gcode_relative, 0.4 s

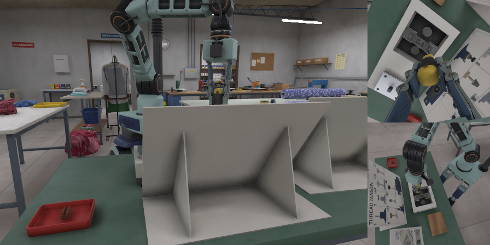R 513 -73 248, 0 0 -100, 94 34 0, 30. Base. Camera 960 -654 318, -71 68 -20, 69 72 0

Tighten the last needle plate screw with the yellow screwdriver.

G91 G1 X-2.0 Y-1.1 Z0.4 A0.0 B0.2 C26.6 S1.3
